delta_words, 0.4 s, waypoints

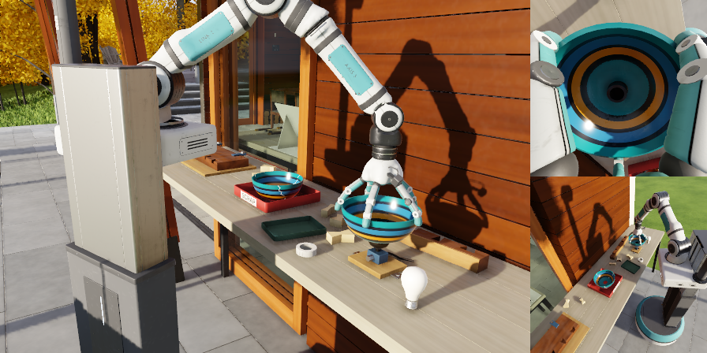R 300 398 1027, 1 100 0, -64 1 77, 158, tips 0 -109 134, 104 -34 134, 63 86 136, -63 86 135, -104 -34 134. Base. Camera 547, 0 28 96, 100 -1 0

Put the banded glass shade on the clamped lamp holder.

R right 2 away 1 tipleft 1t499511506i485502508m495492505r506489506l517504509 B500500500
